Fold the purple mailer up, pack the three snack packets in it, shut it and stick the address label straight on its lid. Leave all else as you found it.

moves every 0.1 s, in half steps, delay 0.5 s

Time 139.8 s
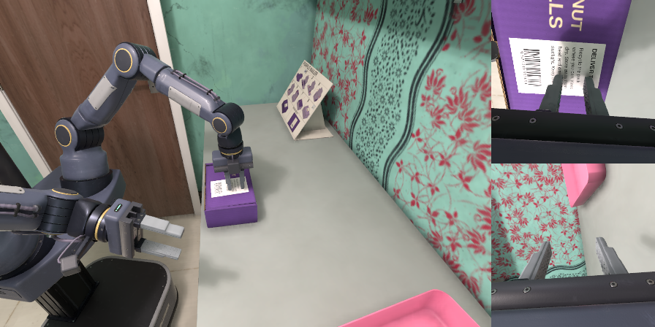C536 R466604330595528485473596505059e367536298 L487634405503600501599497511028e422547441

L500494502
L498484506
L496486526
L492496546
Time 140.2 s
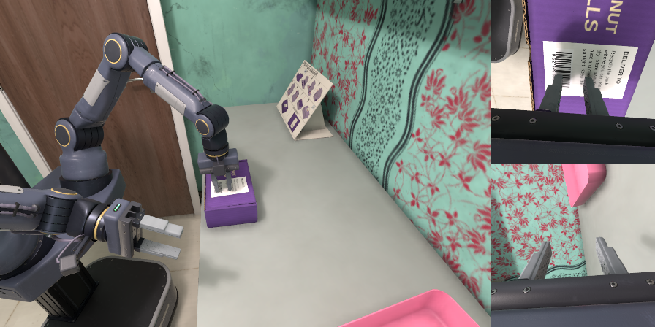C536 R465604330595527485473596505059e367536298 L478636404503600501599497511028e417542442

L494510540
L498516514
L498512502
L498502500
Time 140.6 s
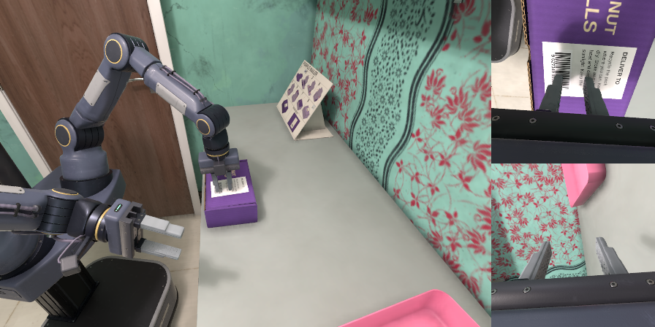C536 R466604330595528485473596505059e367536298 L478635405503600501599497511028e417541442

L498480500
L496456504500500500518
L482436528
L462434550500502500524
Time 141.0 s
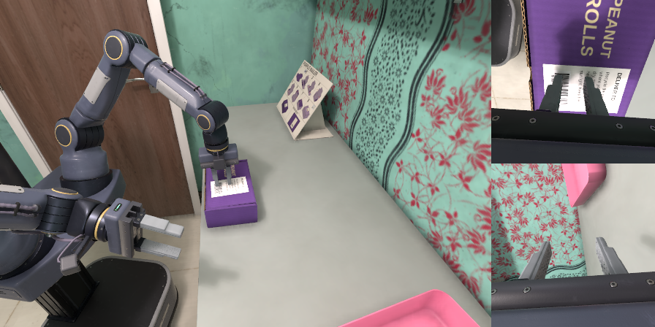C536 R465604330595527485473596505059e367536298 L477636411503600501599497511028e416540446

L440448552500508500500
L422464540500512502500
L408480526500514502500
L396490516500516502506
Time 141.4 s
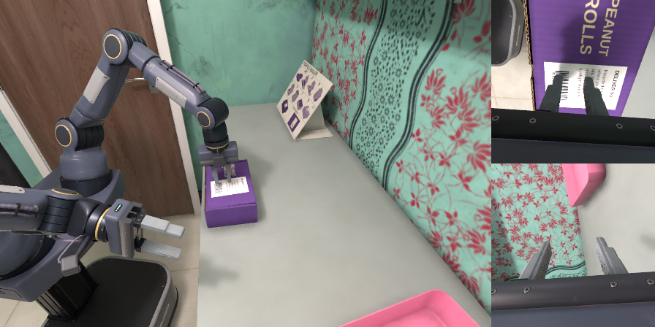C536 R466604330595527485473596505059e367536298 L477632411503600501599497511028e414539447

L390494512500518504500
L390494512502520504500
L388494514502520504500
L396494512500518502500
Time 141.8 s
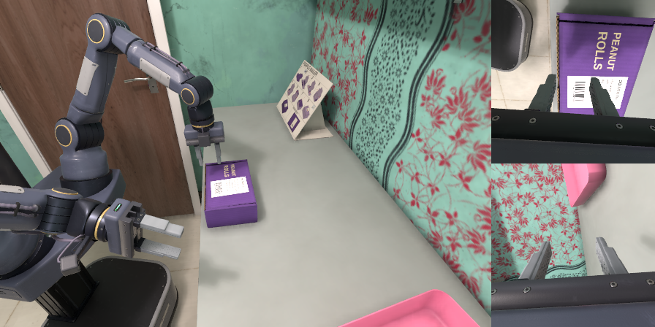C536 R465604330595527485473596505059e367536298 L466621421503600500600497506052e401530456

L434496508500510502500
hold
hold
hold
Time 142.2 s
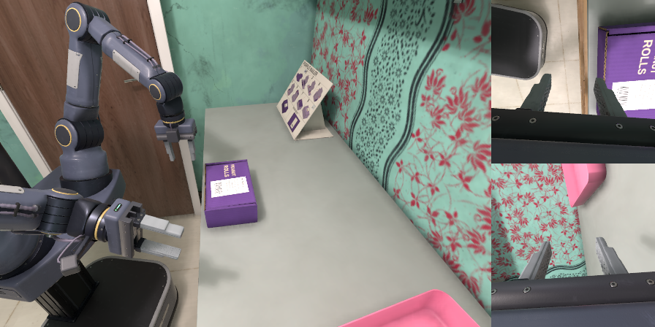C536 R466604330595527485473596505059e367536298 L440619425501600500600499491058e380523466

hold
hold
hold
L498500502
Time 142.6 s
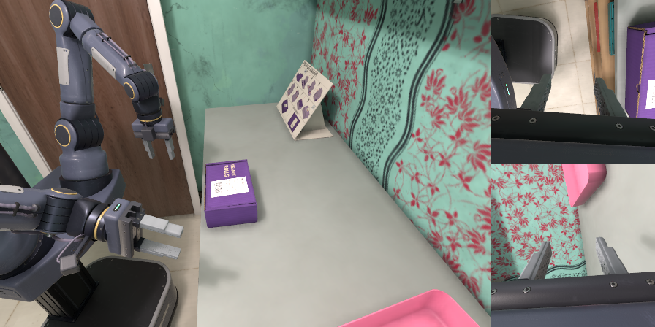C536 R466604330595527485473596505059e367536298 L429618426501600501599499485058e374523468

hold
hold
hold
hold
hold
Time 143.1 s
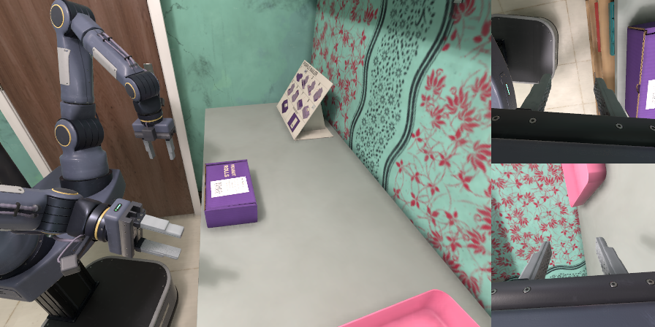C536 R466604330595527485473596505059e367536298 L429618426500600501599500485058e374523468

hold
hold
hold
hold
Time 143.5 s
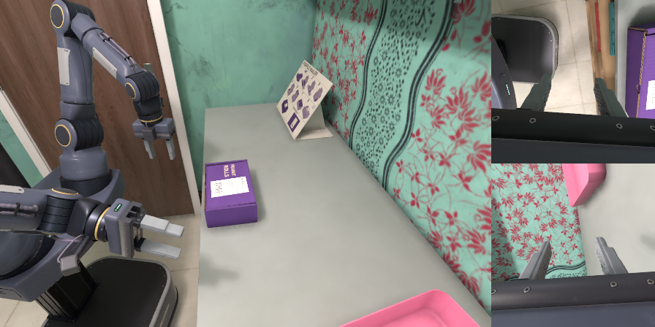C536 R466604330595527485473596505059e367536298 L429618427500600501599500485058e374523468

hold
hold
hold
hold
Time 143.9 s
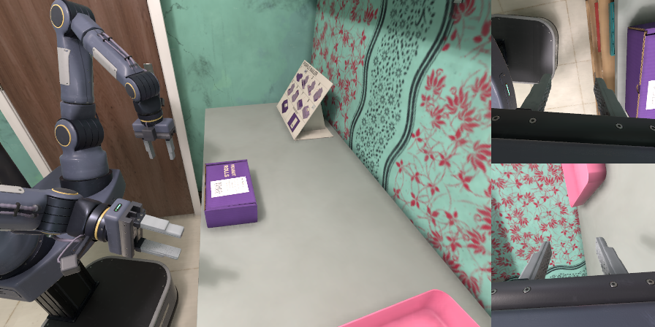C536 R466604330595527485473596505059e367536298 L429618427500600501599500485058e374523468

done
